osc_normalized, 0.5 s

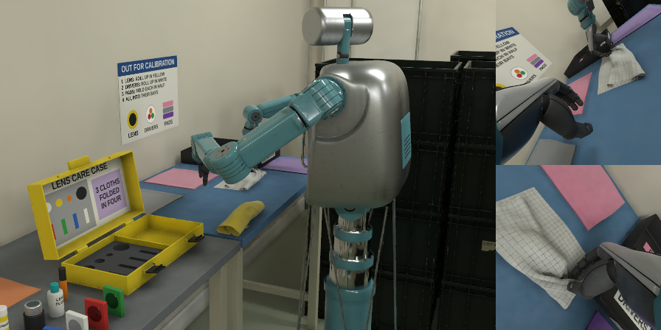R 482 -280 845, -47 -8 -88, 87 13 -47, 14, tips 15 32 124, 21 61 125, 4 61 125. L 530 39 887, 13 -22 -97, -51 82 -26, 40, tips 15 -19 124, 21 -74 125, 4 -74 125. Base. Camera -378 1782 1462, 38 -89 -26, -92 -39 1

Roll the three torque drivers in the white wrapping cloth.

[0.046, 0.004, 0.020, 0.037, -0.169, -0.007, 0.59, 0.000, -0.006, 0.000, 0.000, 0.010, 0.000, 0.000, 0.017, 0.000, 0.000, 0.000, 0.000, 0.000, 0.000, 0.000, 0.17, 0.000, 0.000, 0.000, 0.000, 0.000, 0.000, 0.000, 0.000, 0.000, 0.000, 0.000, 0.000]
